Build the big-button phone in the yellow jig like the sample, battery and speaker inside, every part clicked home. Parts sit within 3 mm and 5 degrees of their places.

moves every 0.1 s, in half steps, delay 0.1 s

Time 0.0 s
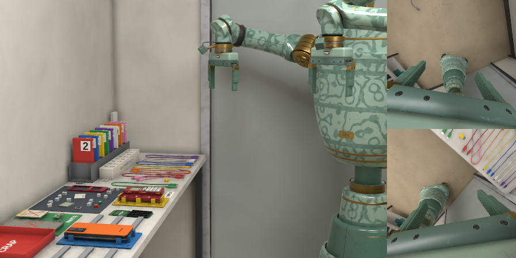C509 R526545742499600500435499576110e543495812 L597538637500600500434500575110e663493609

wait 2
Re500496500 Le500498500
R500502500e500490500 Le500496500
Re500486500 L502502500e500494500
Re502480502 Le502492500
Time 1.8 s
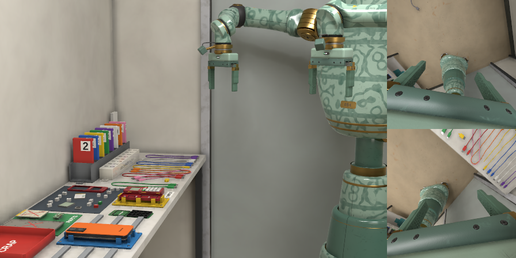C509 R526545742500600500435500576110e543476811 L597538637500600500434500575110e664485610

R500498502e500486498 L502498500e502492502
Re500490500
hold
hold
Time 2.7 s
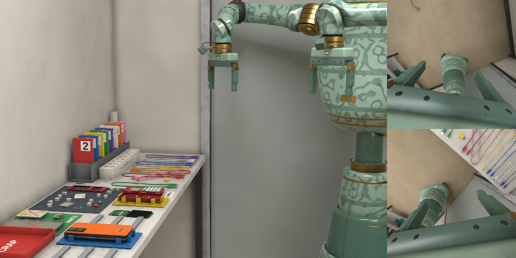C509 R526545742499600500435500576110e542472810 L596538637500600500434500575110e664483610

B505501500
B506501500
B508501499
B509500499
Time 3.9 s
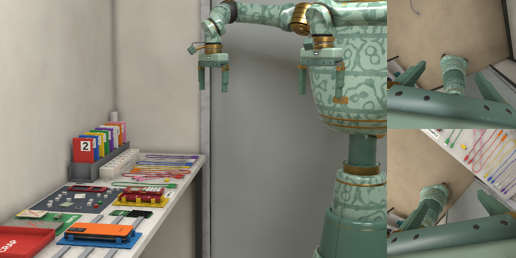C509 R515545733500600500435500576110e532472801 L586538627500600500435500576110e653483600

B519502499
B520502499
L500500500 B521501499
B522502499
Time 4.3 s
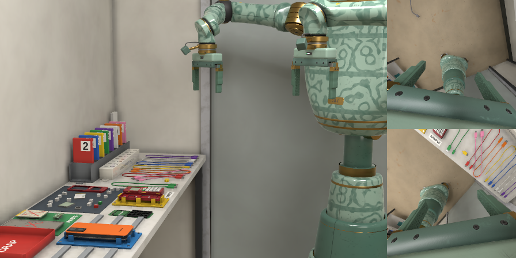C509 R511545727499600500435500576110e528472796 L581538621500600500435500576110e649483596

B523502499
B524502499
B525502499
B526502499
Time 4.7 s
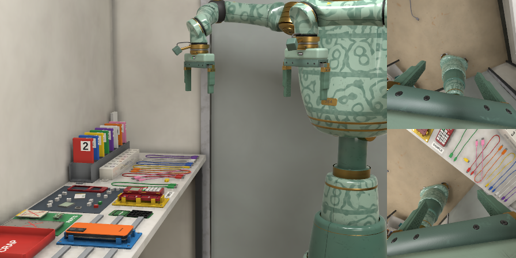C509 R504545721499600500436500576110e522472790 L573538614500600500435500576110e642483589

B527502498
B527502498
B528502499
B528502499
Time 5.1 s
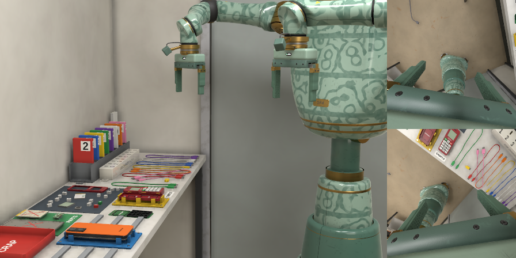C509 R495545713500600500436500577110e514472782 L565538606500600500435500576110e633483580

B529503499
B530503499
B530502499
B530502498
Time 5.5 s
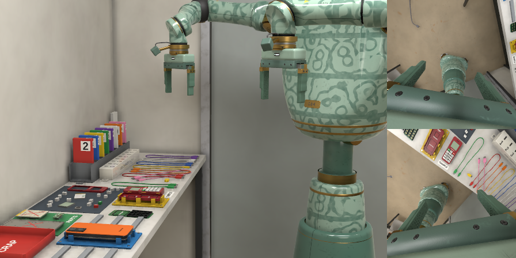C509 R485545703499600500436500577110e503472771 L554538596500600500436500577110e621483569

B531503498
B531503498
B531502499
B532502499
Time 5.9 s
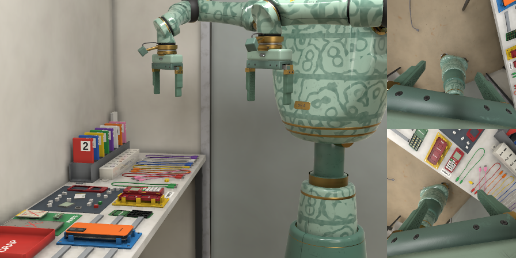C509 R476545695499600500437500577110e494472763 L544538587500600500436500577110e611483560

B532503499
B532503498
B532503498
B532502498
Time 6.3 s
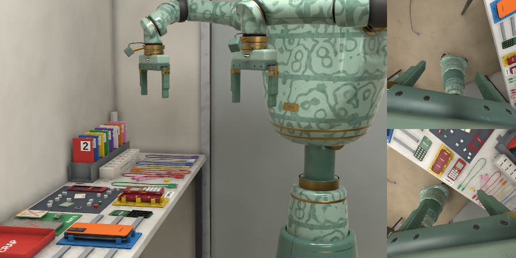C509 R467545687500600500437500578110e487472755 L535538579500600500436500577110e604483552

B532502499
B532503499
B532503498
B532503498
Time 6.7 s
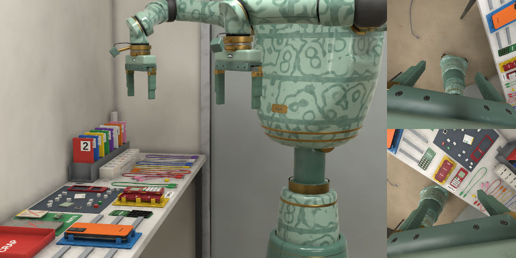C509 R456545677500600500437500578110e475472744 L524538569500600500437500577110e590483540

B532502499
B531502499
B531502498
B531503498
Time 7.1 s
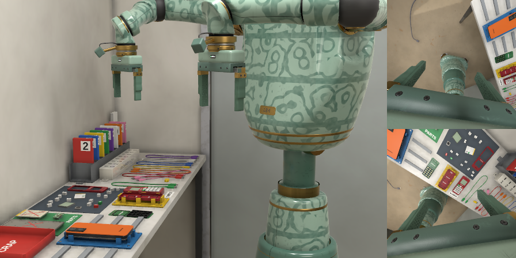C509 R448545669500600500438500578110e468472737 L515538561500600500437500578110e583483533

B531503499
B530503499
B529502499
B528502498
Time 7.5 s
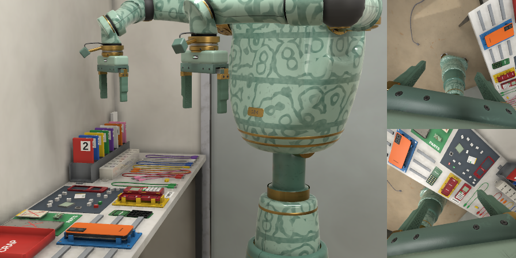C509 R437545659500600500438500578110e457472727 L504538550500600500437500578110e570483522

B528502498
B527502499
B526502499
B526502499
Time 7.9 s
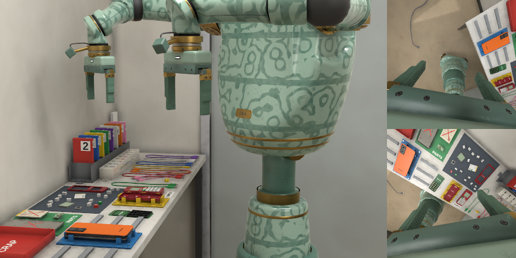C509 R429545652500600500438500579110e449472719 L495538543500600500438500578110e561483514

B526502499
B524502499
B523502499
B522502499
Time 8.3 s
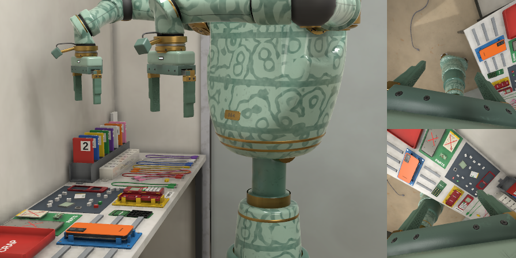C509 R421545645500600500439500579110e441472712 L487538536500600500438500578110e553483507

B522502499
B521502499
B519502499
B518501499
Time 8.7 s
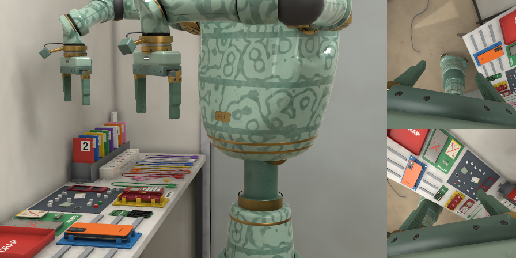C509 R415545640500600500439500579110e436472708 L481538531500600500438500579110e548483502

B518501499
B517501499
B515501499
B514501499
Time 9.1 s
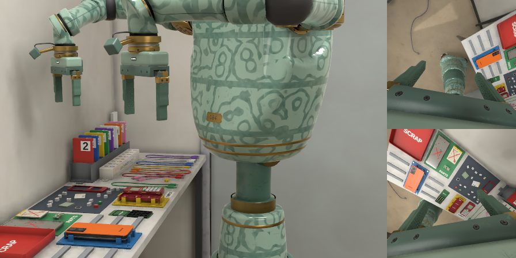C509 R409545635500600500439500579110e430472702 L474538525500600500438500579110e541483496

B513502500
B511501500
B510501499
B509501499
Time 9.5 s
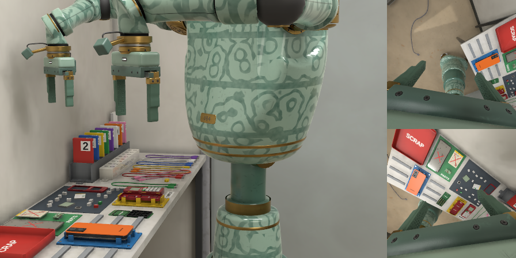C509 R406545631500600500439500579110e426472699 L471538522500600500439500579110e537483492

B508501500
B507500500
B505500500
B504500500
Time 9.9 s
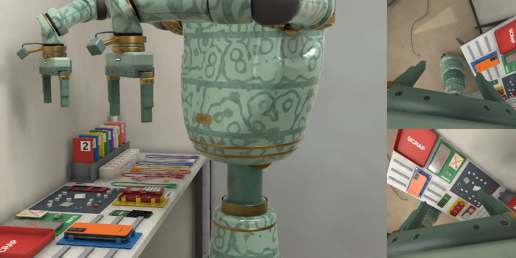C509 R404545630500600500439500579110e424472697 L469538520500600500439500579110e535483491

hold
B501500500
hold
hold
hold
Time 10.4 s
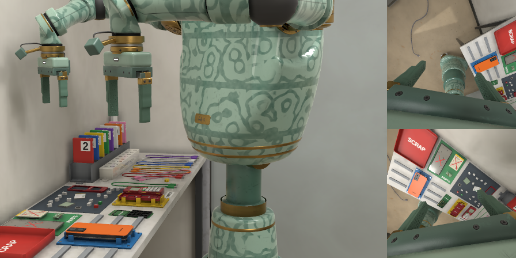C509 R403545629500600500439500579110e424472696 L468538520500600500439500579110e534483490

R502500498
R505500497500498500500
R505502493502496500500
R508504489502496500500e493508491
R511506486502494500500e492514488
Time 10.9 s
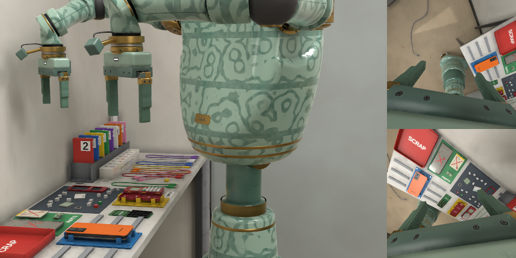C509 R404545628499600501437499578110e423472695 L468538520500600500439500579110e534483490

R515508482502494500500e490516486
R516506478502492500500e488516484
R520510475500490498500e487522482
R525512472500490498500e489526480 Le500502500
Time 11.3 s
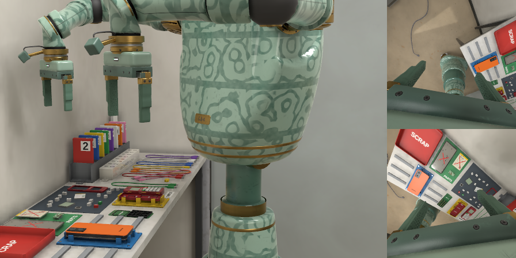C509 R407547624499600502434498575110e421475692 L468538520500600500439500579110e534483490

R528514468500490498500e489530480
R530514466498490498500e489534478
R534516465496490497500e491542478
R538518464495490495500e493544481
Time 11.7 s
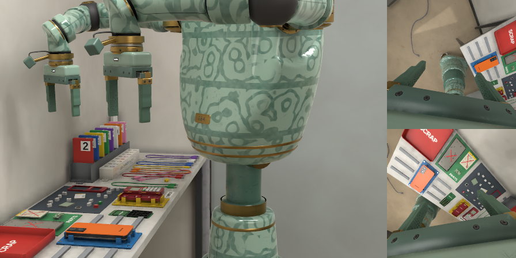C509 R414550616501600501428500569110e418484686 L468538520500600500439500579110e534483490

R540518464495492495500e495550479
R543518462493494495500e499558480
R544518465491496492500e505564485
R544518469491498492500e510570489
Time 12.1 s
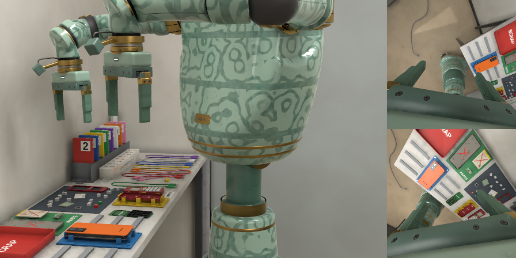C509 R422554609505600498425505565110e418492683 L468538520500600500439500579110e534483490

R541518472489502492500e515572492
R538518476487504490500e523572498
R535518484487508490500e530574503
R532518491489514490500e537574508
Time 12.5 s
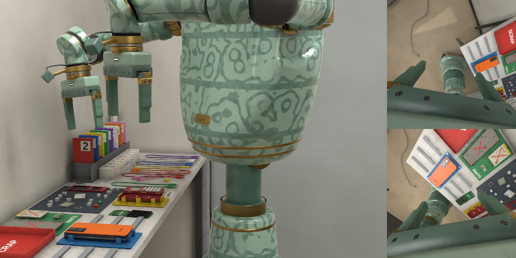C509 R431558603512599488427517566110e422511681 L468538520500600500439500579110e534483490

R526518500491518490500e542574513
R519518507491520490500e550570518
R513522516494522489500e557566524
R508524528495526491500e564560529
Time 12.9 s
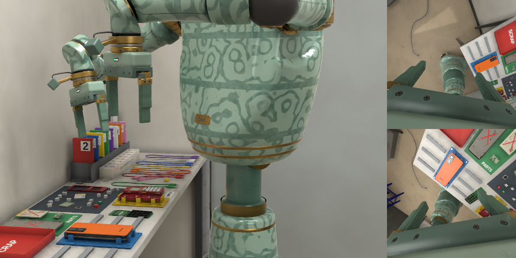C509 R435562604517596480439526575110e433526685 L468538520500600500439500579110e534483490

R504528539499530492500e567552535
R500530551501532492500e569544538
R498530561505534493500e572538540
R496530570507534495500e574530541
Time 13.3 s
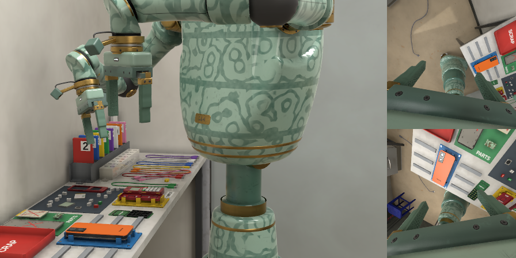C509 R435567613518595476457529585110e444534691 L468538520500600500439500579110e534483490

R497530577511532496500e572520540
R498530583513532496500e570514540
R500528587515532496500e566506539
R501524589516530499500e564500539
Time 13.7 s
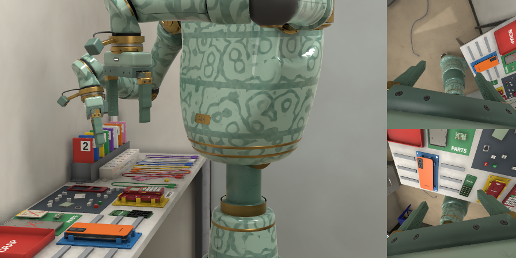C509 R434574632516597480484523596110e463539702 L468538520500600500439500579110e534483490

R504520588518528499500e559494536
R506516586518526499500e554492531
R507512582516522499500e548488530
R508508574516518501500e542486527
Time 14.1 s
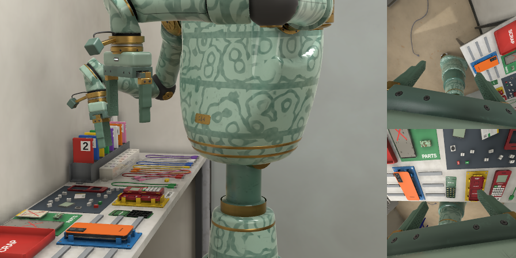C509 R435578648513598488501512599110e473538708 L468538520500600500439500579110e534483490

R508506564514516500500e535486522
R507504554512514500500e527488519
R507502544510512500500e520488515
R505500531508508501500e514490511
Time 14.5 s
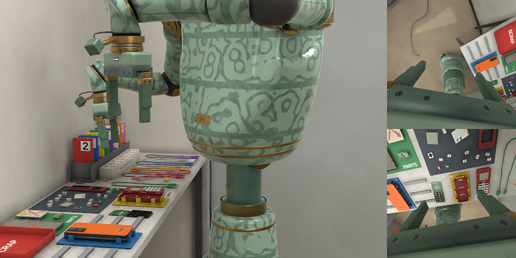C509 R436579662512599495513503599110e481536713 L468538520500600500439500579110e534483490

R503498521506504501500e509494506
hold
R502500502
hold
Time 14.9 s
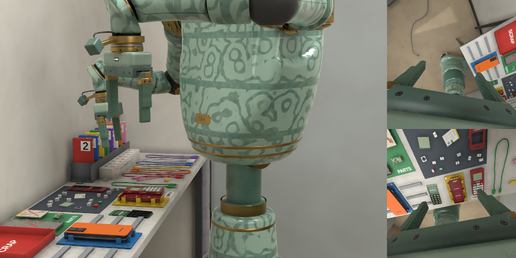C509 R436579665512599498516500599110e484534714 L468538520500600500439500579110e534483490

hold
R491512503500498500460
R480528509500494502460
R465550516501488504466
R452568522501484506500e513552443
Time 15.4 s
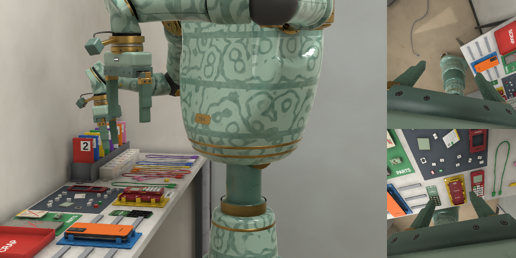C509 R434582666511599498514500599070e484536712 L468538520500600500439500579110e534483490

R443580525501482508500
R441584527500482510500
R439586528500482510500
R436584530500482510500
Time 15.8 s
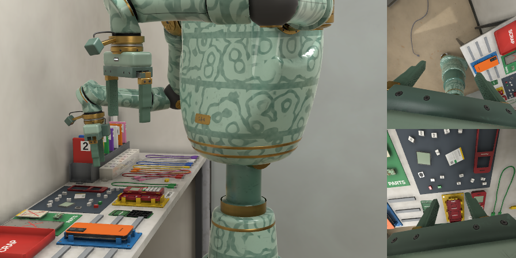C509 R421600672506600500500500600059e484547698 L468538520500600500439500579110e534483490

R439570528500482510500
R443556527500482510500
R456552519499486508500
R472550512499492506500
